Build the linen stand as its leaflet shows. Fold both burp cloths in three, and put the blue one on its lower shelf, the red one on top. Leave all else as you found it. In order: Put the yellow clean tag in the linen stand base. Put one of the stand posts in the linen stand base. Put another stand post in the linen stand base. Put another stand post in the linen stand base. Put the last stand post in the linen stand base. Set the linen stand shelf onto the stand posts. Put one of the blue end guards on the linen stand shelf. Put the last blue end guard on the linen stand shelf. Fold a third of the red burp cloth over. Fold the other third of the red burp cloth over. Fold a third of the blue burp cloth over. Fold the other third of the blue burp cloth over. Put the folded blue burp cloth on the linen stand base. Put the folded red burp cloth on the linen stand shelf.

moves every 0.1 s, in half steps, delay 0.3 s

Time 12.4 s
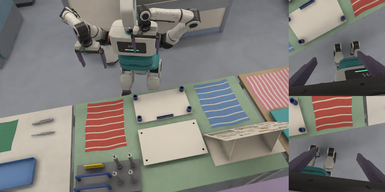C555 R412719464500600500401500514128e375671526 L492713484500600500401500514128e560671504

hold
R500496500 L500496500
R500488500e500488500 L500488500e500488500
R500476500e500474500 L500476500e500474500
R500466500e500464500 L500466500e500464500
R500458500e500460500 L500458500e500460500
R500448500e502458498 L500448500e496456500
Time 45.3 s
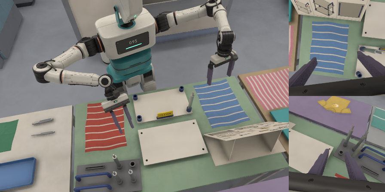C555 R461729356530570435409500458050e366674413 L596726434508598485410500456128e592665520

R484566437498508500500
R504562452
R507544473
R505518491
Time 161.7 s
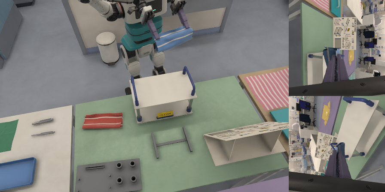C555 R504688481536553423480585549005e409632517 L550688500530553420521415452004e598642584

B508500455
B506499468
R502500500 B503500482
L502500500
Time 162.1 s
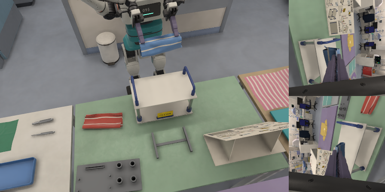C555 R484688474522553418488585552005e398632527 L534688486515553416512415449004e596642560

L506500503
L504500502
R500500500
hold
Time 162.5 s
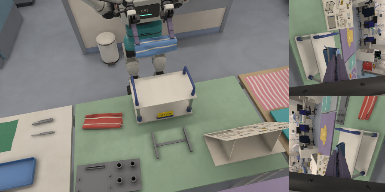C555 R481688474519553417490585552005e396632529 L531688484513553416511415448004e595642556

R500500500
hold
hold
hold
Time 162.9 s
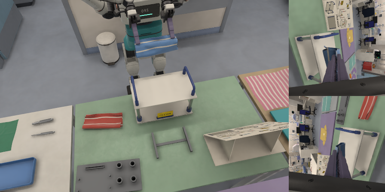C555 R481688474519553417490585552005e396631529 L531688484513553416511415448004e595642556

R500502500 L500502500
R500508500e500508500 L500508500e500508500
R500516500e500518500 L500518500e500518500
R500526500e500526502 L500526500e500526500
R500532500e500534502 L500532500e500534502
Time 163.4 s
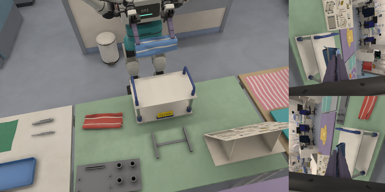C555 R481689474519553417490585552005e396632528 L531689483513553416511415448004e595643556

R500540500e500542500 L500540500e500540500
R500546500e500544498 L500546500e500544498
R500554500e503544494 L500554500e500546496
R500552500e502544496 L500552500e500544496
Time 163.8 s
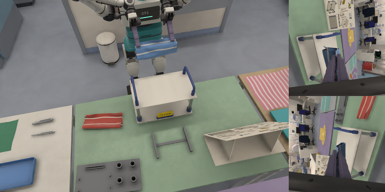C555 R481695474519553417490585552005e397640528 L531695484513553416511415448004e595650556

R500544500e500542500 L500544500e500542500
R500540500e498542502 L502540500e502542502
R500540500e498542502 L502540500e502542502
R500540500e498542500 L500542500e500542500
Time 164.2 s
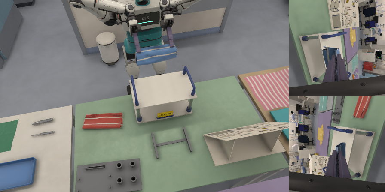C555 R481707474519553417490585552005e397649528 L531707483513553416511415448004e595660555

R498542500e500542500 L500542500e500542498
R498540500e500540500 L500540500e500540500
R500542500e500540500 L500542500e500540500
R500540500e500540500 L500540500e500540500
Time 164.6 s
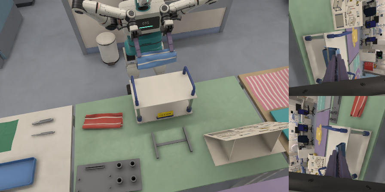C555 R481716474519553417490585552005e397659528 L531716483513553416511415448004e595670555

R500542500e500540500 L500542500e500540500
R500538500e500540500 L500538500e500540502
R500540500e500540500 L500540500e500542500
R500542500e500540500 L500542500e502542500
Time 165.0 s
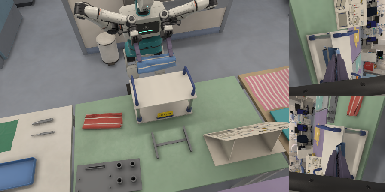C555 R481725474519553417490585552005e397668528 L531725483513553416511415448004e595679555

R500540500e498540502 L500540500e502540502
R500540502e500542500 L502540500e500542500
R500540502e500542500 L500540500e500542500
R500542500e500542500 L500542500e500542500
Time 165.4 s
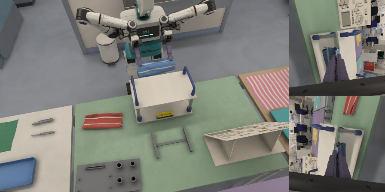C555 R481734474519553417490585552005e397677528 L531734483513553416511415448004e595688555

R500542498e500542500 L500542500e500540500
R500542500e500542500 L500542502e500542500
R500540500e498542502 L500540500e500542502
R500540500e498542502 L500540500e502542502
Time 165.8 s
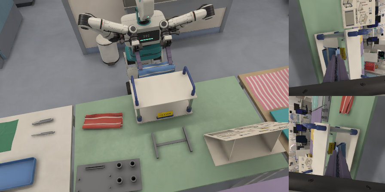C555 R481743474519553417490585552005e397686528 L531743483513553416511415448004e595697555

R500538500e498542502 L500538500e502540502
R498532500e496540503 L500532500e501538504
R498522500e498530504 L500522500e501528504
R500512500e500516502 L500512500e502516502
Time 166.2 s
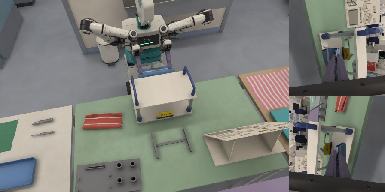C555 R482753474519553417490585552005e397696528 L531753483513553416510415448004e595707556

hold
hold
R500502500
hold
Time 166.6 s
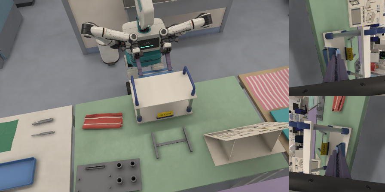C555 R481757474519553417490585552005e396700529 L531757483513553416510415448004e595711556

hold
R502506480492500499500 L504506480492500499500
R505512458482500498500 L507512459482500496500
R507516440476500495500 L510518439476500495500
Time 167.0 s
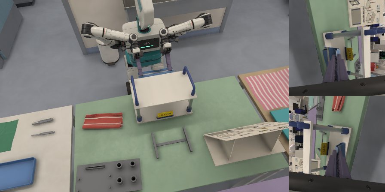C555 R481757474519553417490585552005e396700529 L531757483513553416511415448004e595711556

R509518429470500494500e532518456 L511518429470500494500
R512518419468500494500e538524450 L512520419468502494500
R513516415468500494500e537534446 L515518413468502494500
R513512415474500495500e530540451 L515512413474500497500
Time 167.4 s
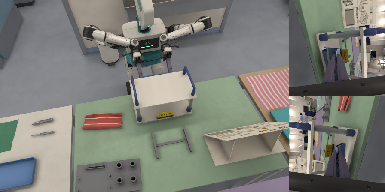C555 R483760461520537409493593537005e401703521 L533760471514537408507407464004e594715549

R512510417480500496500e525538459 L514508417480500498500
R512506419484500498500e522532467 L516506419484500496500
R514504421488500499500e520530472 L516504421488500497500
R512502423490500497500e519530474 L514504423490500499500e489520478
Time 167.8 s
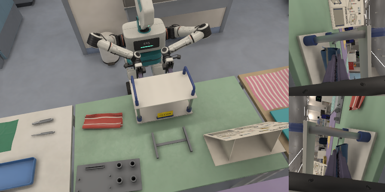C555 R486763443521519404496598518005e408711511 L536763452515519403504402482004e593723541

R511508431492500497500e517528476 L513508431492500499500e472492482
R505528462500500500500e512522481 L509528463500500500500e473482489
R498546500510500501500e503514490 L502542500510500501500e490494497
R497544524518500504500e496500501 L497546524518500504500e501496504
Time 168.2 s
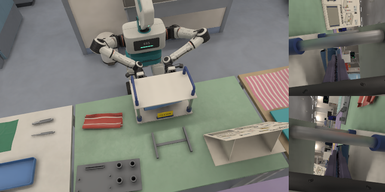C555 R490764426521511403498599511005e413717505 L539765436515511402502401489004e588726536

R494538533522500505500e491490509 L496538536522500505500
R491526539524500503500e486480516 L495528542524500503500
R491522543526500503500 L493522541526500503500
R493516539524500505500 L493516537524500505500
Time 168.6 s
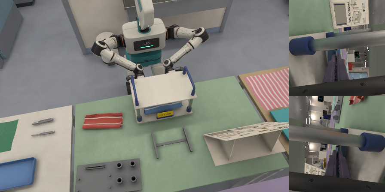C555 R489774430521523405495597522005e413718505 L539774439514523404504403478004e588724536

R494512532520500504528 L494514532520500504528
R496508518 L498508518
L499502506
R500502500
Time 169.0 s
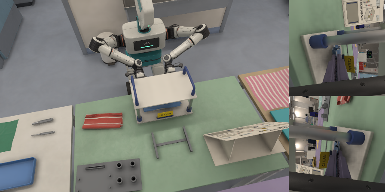C555 R487777438520539410492592538005e409713509 L537778447513539409507408462004e589720540

hold
L500502500502500500500
R500500504502500500500 L500500504
R498496520 L496496520502500500500
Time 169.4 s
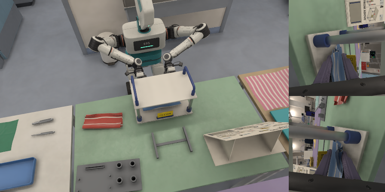C555 R487778439520540411492592539033e409713509 L537778448513540409508408461032e589720540

R493490539504500500500 L493490539502500500500
R491484553504500500500e489474525 L491484553504500500500e501476520
R491480559506500501518 L489482559508500501518e501470526
R488470567514502502500 L488470567514498502500e505464537
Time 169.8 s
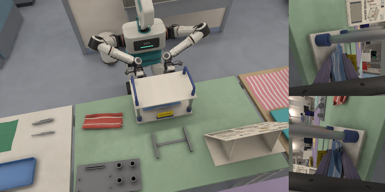C555 R486777443520542412492591541033e408711510 L536777453513541410508409459032e590719542

R485460575522502505500 L489460575522498505500e508460551
R486450581528500505500 L488450581528500505500
R488448579530500506500 L486450579530500504500
R490456565524500505500e470490530 L486456567526500503500
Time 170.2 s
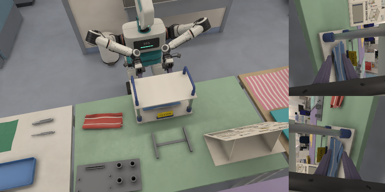C555 R483770458519551416491586550051e403704520 L534770468512551415510414450045e591711551

R492468549518500502500e477506507 L490468549518500504500
R497484526512500501500e488506500 L495484526510500503500
R499496508e498502500 L499494508
R500500500e502500498
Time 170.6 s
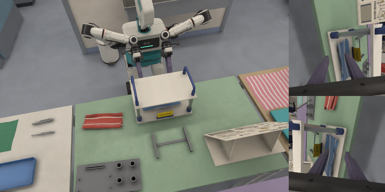C555 R481761473517565426488576564051e396701527 L531761482510565425512424436050e593705561

hold
hold
hold
R502500500
hold
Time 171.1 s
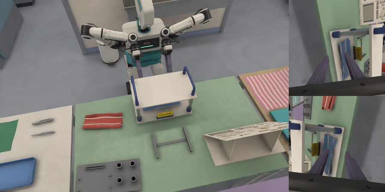C555 R481760474517567428488574566051e395701527 L531760483510567426513425435050e593705561

R502500498
hold
R500500500
hold
R500498500 L500498500
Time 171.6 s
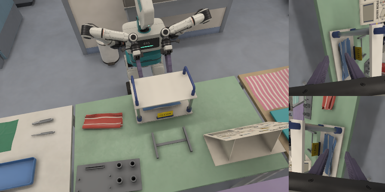C555 R481760474517567428488574566051e396701527 L531760483510567426513425435050e593705561

R500492500e500492500 L500492500e498490500
R500482500e500482500 L500484500e498482500
R500474500e500474500 L500476500e498474500
R500468500e500468500 L500468500e498466500
R500460500e500460500 L500458500e498460500
R500452500e500458502 L500452500e498458500
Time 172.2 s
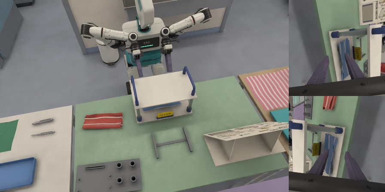C555 R481757474517567428488574566051e396698527 L531758483510566426513425435050e593701561

R500450500e500458502 L500450500e500458502
R500452500e500458502 L500452500e500458502
R500458500e500458500 L500458500e498458500
R500458500e500458500 L500458500e498458500
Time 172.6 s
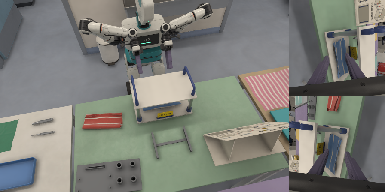C555 R481748474517567428488574566051e396689528 L531748483510567426513425435050e593692562

R500458500e500458500 L500456500e498458500
R500460500e500458500 L500460500e498458498
R500460500e500458500 L500460500e498458498
R500458500e500458500 L500458500e498458500
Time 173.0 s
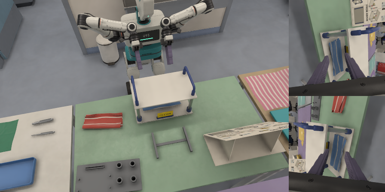C555 R481738474517567428488574566051e396679528 L530738483510567426513425435050e593683562

R500456500e500458500 L500456500e500458500
R500460500e500458500 L500460500e498458498
R500460500e500458500 L500460500e498458500
R500460500e502460500 L500460500e498458500
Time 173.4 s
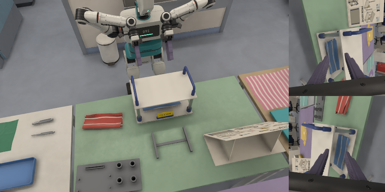C555 R481728474517567428488574566051e396670528 L530728483510567426513425435050e593673562

R500458500e500460500 L500458500e500460500
R500460500e500460500 L500460500e500460498
R500460500e500458500 L500460500e500460498
R500460500e502458500 L500460500e498458500
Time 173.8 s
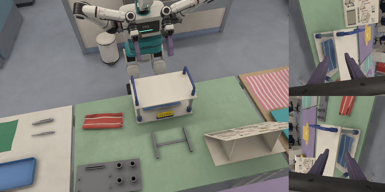C555 R481719474517567428488574566051e396660528 L530719483510567426513425435050e593664562

R500458500e500458500 L500456500e498458500
R500458500e500458500 L500458500e498458500
R500458500e500458500 L500460500e500458500
R500458500e500458500 L500458500e500458500
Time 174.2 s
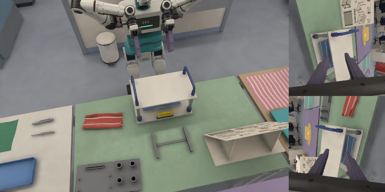C555 R481710474517567428488574566051e396651528 L530710483510567426513425435050e593655562

R500458500e500458500 L500456500e500458500
R500458500e500458500 L500458500e500458500
R500460500e500458498 L500460500e498458498
R500466500e502458498 L500466500e498458498
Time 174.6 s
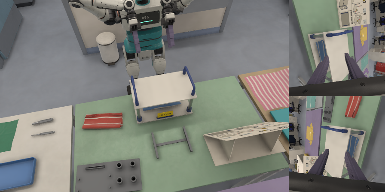C555 R481700474517567428488574566051e396642528 L530701483510567426513425435050e593645562

R500474500e502462496 L500474500e499462496
R500480500e502476498 L500482500e498476498
R500490500e500490500 L500490500e500490500
hold
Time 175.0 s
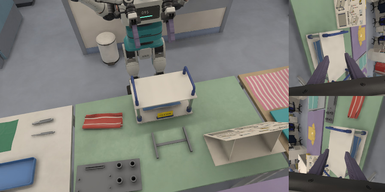C555 R481692474517567428488574566051e396633527 L530692483510566426513425435050e593636561

hold
hold
B500500498
B500500492
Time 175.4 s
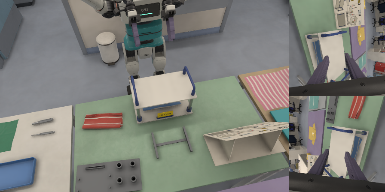C555 R481691474517567428488574566051e396631527 L530691483510567426513425435050e593635561

L500500500 B500500482
B499500473
R498500500 L498500500 B499500464
B499500456
R498500500 B499500448
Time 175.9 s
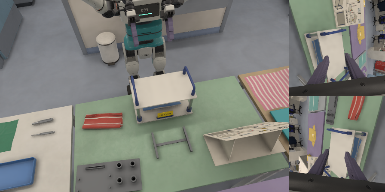C555 R477690474514567427490574566051e393631532 L526691482507566426510425434050e591635556

B499500441
L498500500 B499500436
B499500431
R500498500500502500500 B499500427
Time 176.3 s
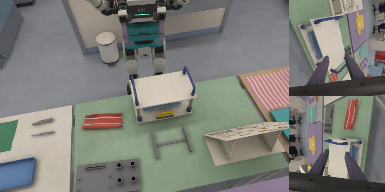C555 R459691477504567426500574567051e384632548 L510691477496567425501425433050e584635540

B499500423
R500500502 B499500421
B499500421
B499500422
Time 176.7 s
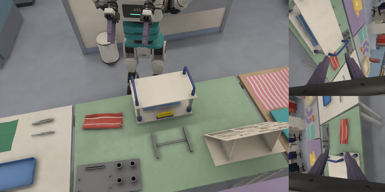C555 R434690486487567427515574565051e376631571 L484691475480567428486425435050e569635519

L500498500 B499500423
B499501425
B499501428
B499500433
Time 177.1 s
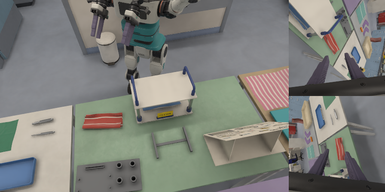C555 R410690502469567432530574560051e374631599 L455691479463567435471425440050e549635501

B499499439
B499500446
B499500453
B499500460
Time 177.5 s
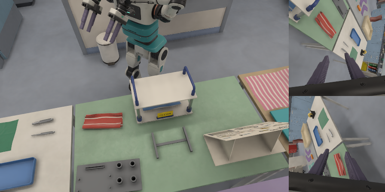C555 R392690520455567440542574552051e378631622 L431690488450567444458425448050e528635490

R500500498 B499500469
L500500500 B500500478
L502500498 B500500487
R500500496 B501500495
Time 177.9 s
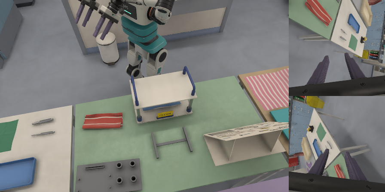C555 R383690534448567447549574545051e383631635 L417690497443567452452425454050e515635486

R502498498500498500500 L502500498 B507500501
B518500504
R496502498 L496502498500500498500 B529500505
B539500507
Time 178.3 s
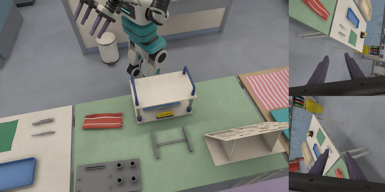C555 R381690537446567449550575544051e383631637 L414690499441566454450425456050e512635484

B547501508
B554501509
B559500510
L498502498 B563500511
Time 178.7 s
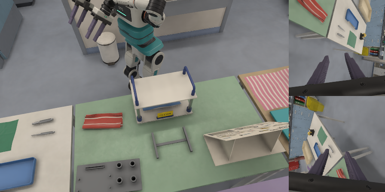C555 R371690526447567447549575545051e370632624 L405690489443567453451426455050e502635474

B565501512
B564501512
B562501511
B558501510
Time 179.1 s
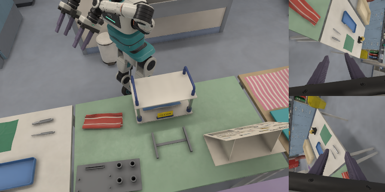C555 R353690504449567446548574546051e348632601 L389690468444567451452426453050e486635456

B553500509
B545500508
B536500506
B526500505
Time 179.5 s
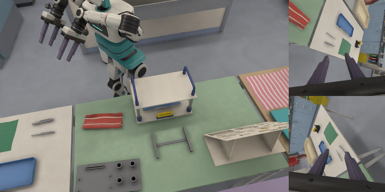C555 R337690481451567444547574548051e329632579 L373691446446567449453426452050e471635439

B516500503
B506500502
B500500505
B499500513
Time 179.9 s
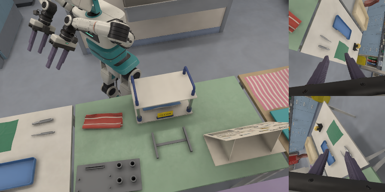C555 R328691468452567443546574549051e320632568 L365691434447567448454426451050e464635430

B499500523
R500502496 B500500532
L502500498 B500500540
B499500548
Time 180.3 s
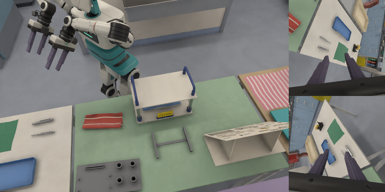C555 R330690466454567442544575550051e319632565 L368690433448567447456426450050e468635432

B499500555
B499500561
R500500498 B498500567
B498500572
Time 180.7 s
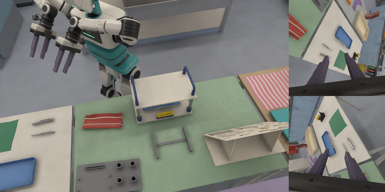C555 R340690454462567436537574556051e316631549 L382691426456567440463426444050e483635439

L502500500 B498500575
L502500500 B498500577
B498500579
B498499579
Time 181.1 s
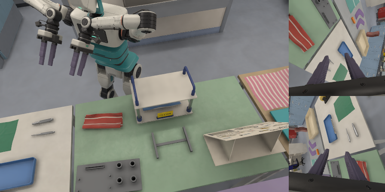C555 R360690438476567430524574562051e317631525 L407690420469567432476426438050e504635455

B498499579
B498500577
B498500575
B498500571
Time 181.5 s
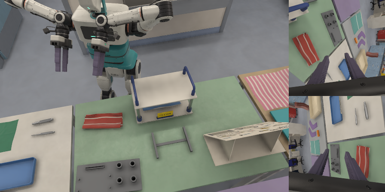C555 R386690426494567426509574566051e323631500 L436691420487567427491426434050e522635478

B499500566
B499500561
B499500555
B499500547
